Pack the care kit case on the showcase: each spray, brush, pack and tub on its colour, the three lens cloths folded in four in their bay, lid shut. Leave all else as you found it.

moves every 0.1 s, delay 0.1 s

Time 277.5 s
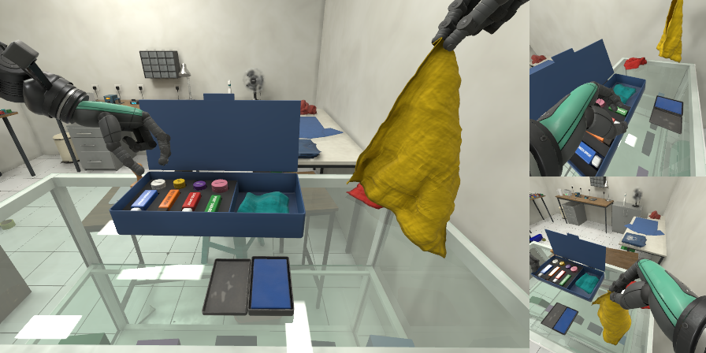C528 R555495341447585498496500600000t514537625i523549625m507549626r490543556l478542551e614512264 L448545350544586473431514429028t515475624i524432625m506432625r490460566l478460559e388532271 E500523

R461498502500498504500
R462498501500498504500
R464498501500498504500
R467498501500498503500e490493507
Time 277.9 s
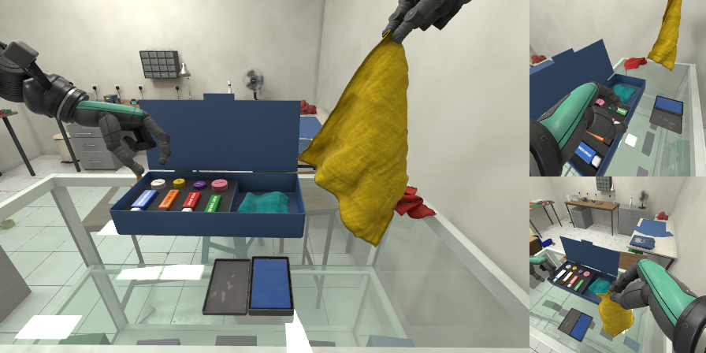C528 R537494342442581496493500600000t514537625i523549625m507549626r490543556l478542551e610510269 L448545350544586473431514429028t515475624i524432625m506432625r490460566l478460559e388532271 E500523

R472498501500499502500
R476498501500499502500
R480499501500499502500
R484499501500499502500
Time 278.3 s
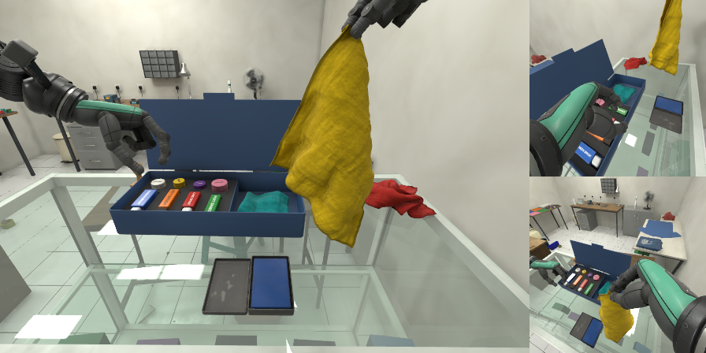C528 R527493342440580495491500600000t514537625i523549625m507549626r490543556l478542551e606508272 L448545350544586473431514429028t515475624i524432625m506432625r490460566l478460559e388532271 E500523

R488499500
R492499500500500501500
R495499500
hold
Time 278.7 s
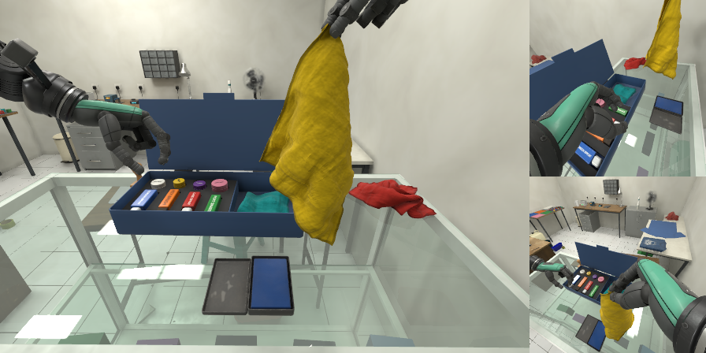C528 R522493342439579494490500600000t514537625i523549625m507549626r490543556l478542551e604507273 L448545350544586473431514429028t515475624i524432625m506432625r490460566l478460559e388532271 E500523

hold
R501500499
hold
hold
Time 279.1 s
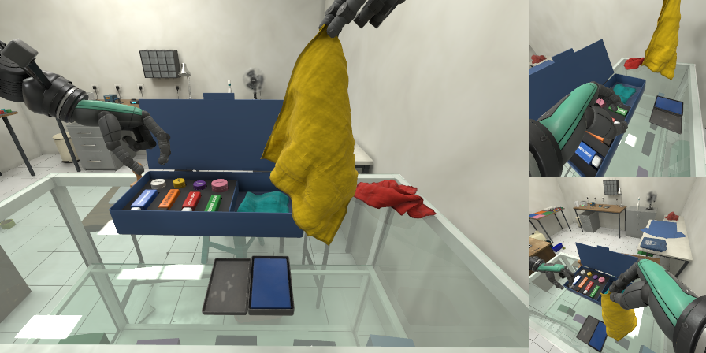C528 R522493342439579494490500600000t514537625i523549625m507549626r490543556l478542551e604507273 L448545350544586473431514429028t515475624i524432625m506432625r490460566l478460559e388532271 E500523

hold
hold
hold
hold
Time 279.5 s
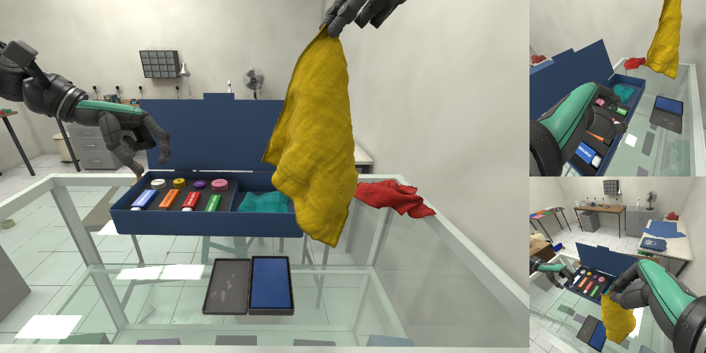C528 R522493342439579494490500600000t514537625i523549625m507549626r490543556l478542551e604507273 L448545350544586473431514429028t515475624i524432625m506432625r490460566l478460559e388532271 E500523

hold
B499502500
B498506500
B497512500
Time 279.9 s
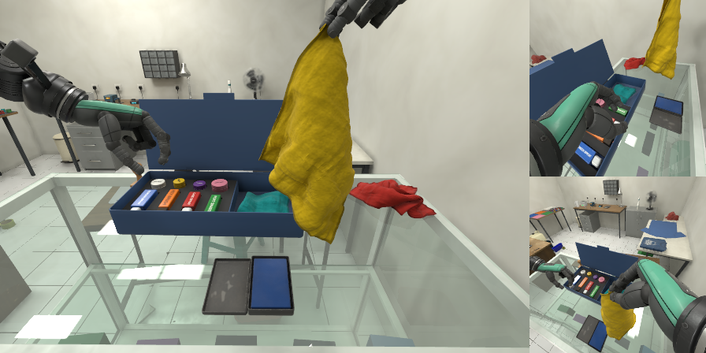C528 R522493342439579494490500600000t514537625i523549625m507549626r490543556l478542551e603507273 L448545350544586473431513429028t515475624i524432625m506432625r490460566l478460559e387532270 E500523

R497499499 B496518500
B494523500
B493528500
B492532501
